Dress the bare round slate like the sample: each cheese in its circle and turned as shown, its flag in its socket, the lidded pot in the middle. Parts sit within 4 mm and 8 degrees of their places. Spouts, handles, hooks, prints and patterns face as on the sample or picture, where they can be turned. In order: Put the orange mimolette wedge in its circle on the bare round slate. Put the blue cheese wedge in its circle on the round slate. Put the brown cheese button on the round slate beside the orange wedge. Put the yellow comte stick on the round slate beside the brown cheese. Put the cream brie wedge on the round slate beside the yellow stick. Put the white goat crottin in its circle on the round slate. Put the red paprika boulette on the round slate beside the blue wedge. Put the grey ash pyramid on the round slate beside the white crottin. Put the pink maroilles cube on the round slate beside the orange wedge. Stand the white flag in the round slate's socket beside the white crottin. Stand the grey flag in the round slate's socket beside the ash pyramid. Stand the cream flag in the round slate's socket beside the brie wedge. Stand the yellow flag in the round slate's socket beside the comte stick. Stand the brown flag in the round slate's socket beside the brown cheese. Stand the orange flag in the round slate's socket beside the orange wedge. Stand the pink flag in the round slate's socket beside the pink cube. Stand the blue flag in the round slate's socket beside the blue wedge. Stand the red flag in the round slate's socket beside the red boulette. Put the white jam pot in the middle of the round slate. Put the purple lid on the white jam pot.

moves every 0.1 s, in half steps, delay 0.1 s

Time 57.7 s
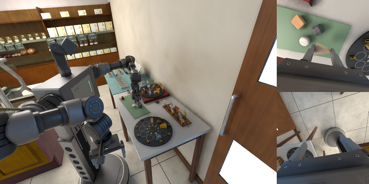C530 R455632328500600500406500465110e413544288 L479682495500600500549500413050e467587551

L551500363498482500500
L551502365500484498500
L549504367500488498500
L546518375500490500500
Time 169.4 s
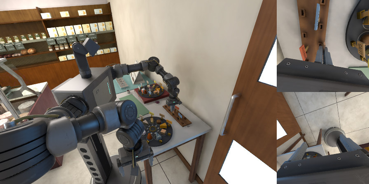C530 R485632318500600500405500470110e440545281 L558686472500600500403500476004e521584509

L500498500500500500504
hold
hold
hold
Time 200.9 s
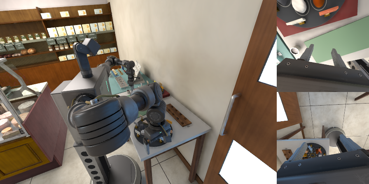C530 R509632344500600500416500446110e475545295 L463671561500600499490499400060e410591586

Re500500500 L486504529502494500500e474502498
L486504529502494500500
L484506531502494500500
L486506531500496500500
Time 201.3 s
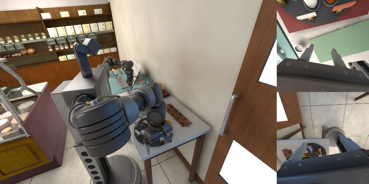C530 R509632344500600500416500446110e475545296 L460673567500600500494500400060e405591586

L482508533500494500500
Re500500500 L468516558500492500500e456496495
L452526589500488500500e442486492
Re500498500 L443538606500488500500e448476493
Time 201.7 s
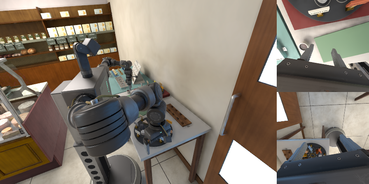C530 R509632344500600500416500446110e475545296 L457674574500600500498500400060e400592586

L447544601500490500500
L461544572
L481538539502498498500
L495528514
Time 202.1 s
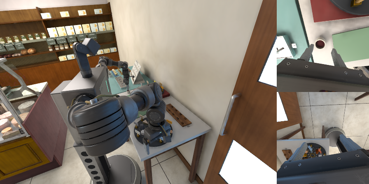C530 R509632344500600500416500446110e475545296 L447682592499600499505499400060e393588584

L498520502
L500512498
L500508500
hold
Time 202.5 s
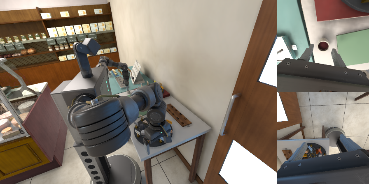C530 R509632344500600500416500446110e475545296 L446687594500600500505500400060e393588584

hold
hold
hold
hold
L500506498
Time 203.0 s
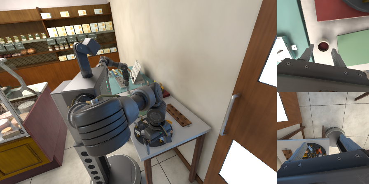C530 R509632344500600500416500446110e475545296 L446687594500600500505500400060e394589585

L502516496
L502530496
L502540498
L500538500
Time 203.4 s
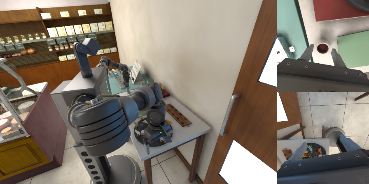C530 R509632344500600500416500446110e475545296 L446692594500600500505500400060e395589585

L500526500
L498512500
hold
hold
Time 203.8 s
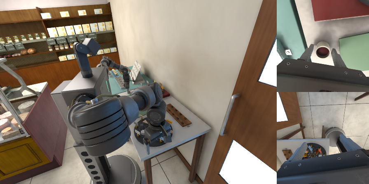C530 R509632344500600500416500446110e475545296 L446696594500600500505500400060e398590585

hold
hold
L502500500500500500493
hold
L500500500500500500493
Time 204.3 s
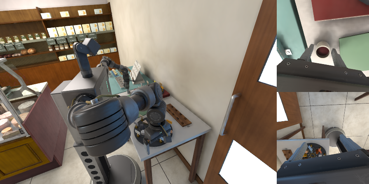C530 R509632344500600500416500446110e475545296 L446696594500600500505500400056e398590585

L498500500500500500493
L498500500500500500493
L500500500500500500493
hold
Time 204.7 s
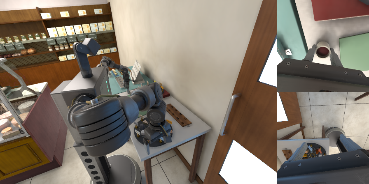C530 R509632344500600500416500446110e475545296 L446696594500600500505500400044e398590585

hold
L500500498500500500493
L500500498500500500504
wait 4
L500484500
L500462500
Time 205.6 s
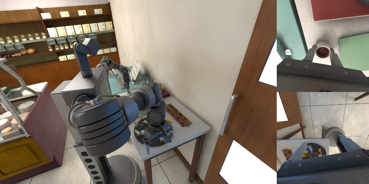C530 R509632344500600500416500446110e475545296 L446696594500600500505500400044e398590585

L505430490
L510406475
L522406441
L536424410
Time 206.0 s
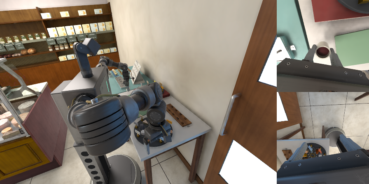C530 R509632344500600500416500446110e475545296 L447684592501600500505500400044e393588584

L546456385
L553480373
L553494369
L553498365
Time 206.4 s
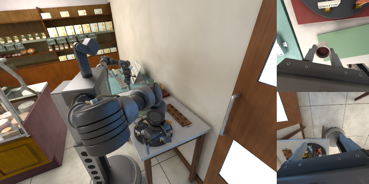C530 R509632344500600500416500446110e475545296 L455674571500600501505501400044e400588586

L551500365
L551500367
L551500369e658510476
L551500369e673486459
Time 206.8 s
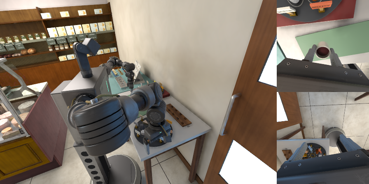C530 R509632344500600500416500446110e475545296 L465674545500600501505501400044e424592586

Re498502498 L553498369e681462438
L551498371e682446414
L551498371e673434393
L551498369e659444374
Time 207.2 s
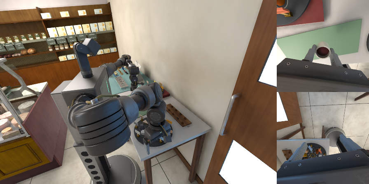C530 R509632344500600500416500446110e475545296 L476674519500600500505500400044e460587574

L551498371e633468371
L549498369e613486369
L549498369e595494368
L551498369e579496373
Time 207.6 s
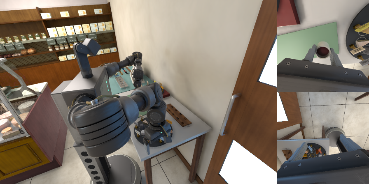C530 R509632344500600500416500446110e475545296 L486674494500600501505501400044e488579548

L551500369e564500374
L551500369e551504373
L551498369e541502372
L551500371e530504376
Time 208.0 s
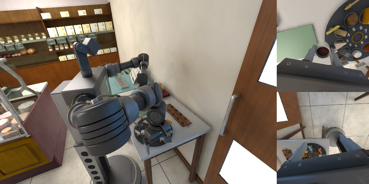C530 R509632344500600500416500446110e475545296 L497674464500600500505500400044e504579515

L551506371e522506377
L546520377
L541544396
L531566422
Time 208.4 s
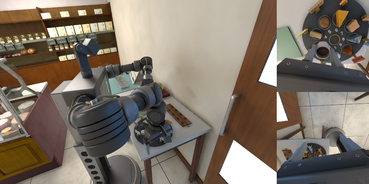C530 R509632344500600500416500446110e475545296 L506675442500600500505500400044e507580497

L517568459
L507552486
L502534502
L500520504
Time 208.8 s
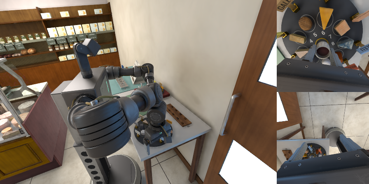C530 R509632343500600500416500446110e475545296 L510687431500600500505500400044e507590485

L500512504
L500506502
hold
hold
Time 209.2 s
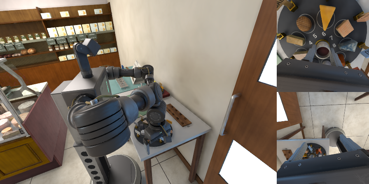C530 R509632344500600500416500446110e475545296 L510690431500600500505500400044e507593485

hold
hold
L500500500
L498504502
L496508502
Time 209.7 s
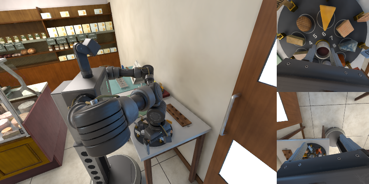C530 R509632344500600500416500446110e475545296 L510690431500600500505500400044e507593485

L496510504
L498512502
L500512502
L500508500
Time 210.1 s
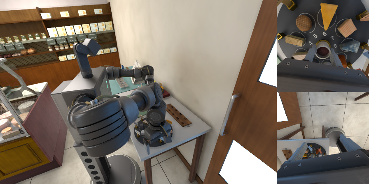C530 R509632344500600500416500446110e475545296 L509692432500600500505500400044e507594485

L500504500
hold
hold
L498502500500500500510
L498502500500500500509
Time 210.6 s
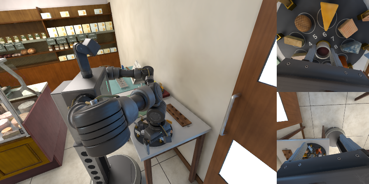C530 R509632344500600500416500446110e475545296 L509693432500600500505500400044e507595485

hold
L500500500
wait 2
L500484500
L500462502
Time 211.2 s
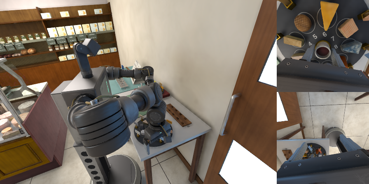C530 R509632344500600500416500446110e475545296 L509694432500600500505500400053e507595485

L502428506
L503404516
L511404549e498422556
L518424585e494432590
